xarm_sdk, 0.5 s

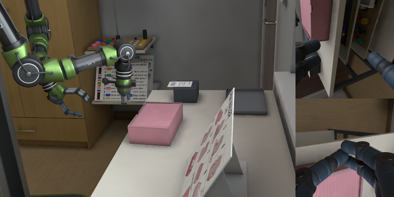R 471 32 853, -9 62 -78, 6 78 62, 0, tips 0 -4 144, 12 4 146, -12 5 146. L 280 58 817, 84 -6 -53, -53 4 -85, 62, tips 0 40 146, 12 -39 147, -12 -39 147. Base. Camera 661 -1362 1390, -7 93 -36, 100 4 -8
right.set_servo_cartesian([471.1, 32.2, 852.6, 141.7, -6.2, -179.4])
right.set_gripper_position(0)
right.move_thumb(0.0, -3.8, 144.2)
right.move_index(11.5, 3.9, 146.4)
right.move_middle(-11.5, 4.5, 146.1)
left.set_servo_cartesian([279.5, 58.5, 816.8, -122.1, 0.2, -93.9])
left.set_gripper_position(420)
left.move_thumb(0.0, 40.1, 145.5)
left.move_index(11.5, -39.5, 146.6)
left.move_middle(-11.5, -39.2, 146.8)
base.move(0.0, 0.0, 0.0)

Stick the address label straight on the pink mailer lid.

right.set_servo_cartesian([517.3, -16.8, 867.3, 143.4, -5.7, -183.4])
right.move_thumb(0.0, -2.7, 144.3)
right.move_index(11.5, 1.8, 145.7)
right.move_middle(-11.5, 2.8, 145.3)
left.set_servo_cartesian([326.7, 98.3, 829.2, -120.2, 0.1, -94.7])
left.set_gripper_position(247)
left.move_thumb(0.0, 26.5, 145.6)
left.move_index(11.5, -25.9, 146.6)
left.move_middle(-11.5, -25.7, 146.8)
